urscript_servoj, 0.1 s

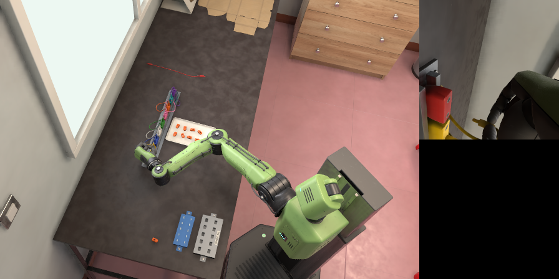R joints -5 75 95 -99 20, 329 -704 86, -65 -68 -34, 72 -69 3, 0, tips 18 38 106, 19 56 108, 6 45 62, -10 43 55. Torso joints 496. Base. Camera 736 184 1669, -35 -41 -84, -83 56 7
servoj([-0.0860, 1.3101, 1.6607, -1.7228, 0.3429])
rq_move(255)
set_thumb([0.018, 0.038, 0.106])
set_index([0.019, 0.056, 0.108])
set_middle([0.006, 0.045, 0.062])
set_ring([-0.010, 0.043, 0.055])
set_torso([0.496])
set_base([0.000, 0.000, 0.0000])

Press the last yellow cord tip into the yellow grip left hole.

servoj([-0.0628, 1.3094, 1.6653, -1.7911, 0.3099])
set_thumb([0.018, 0.044, 0.103])
set_index([0.020, 0.050, 0.104])
set_ring([-0.010, 0.042, 0.056])
set_base([0.000, 0.000, -0.0002])
